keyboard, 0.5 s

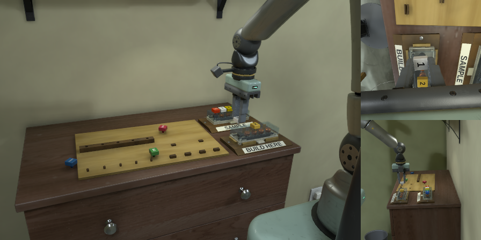R 182 338 852, -1 100 0, -44 0 90, 23. Base. Camera 433, 1 38 92, 100 -2 0

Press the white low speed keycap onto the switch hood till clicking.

> d31 f13 w15 e3 x23
